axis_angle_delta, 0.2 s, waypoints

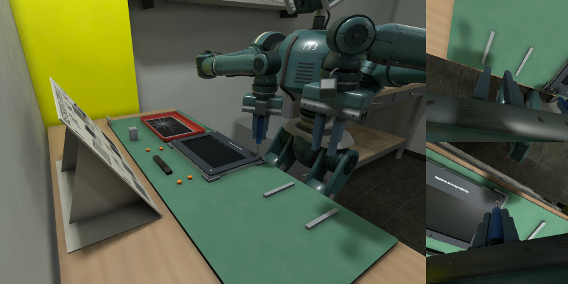R 333 110 107, 0 0 -100, -70 72 0, 17. L 374 360 182, 0 0 -100, 21 -98 0, 22. Base. Camera 793 647 392, -44 -80 -41, -88 48 2

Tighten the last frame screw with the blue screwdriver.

right position: 0.0 0.0 0.4; rotation: 0.00 0.00 1.00 7.4; gripper: 0.0
left position: 0.0 0.0 0.0
base: 0.0 0.0 0.0
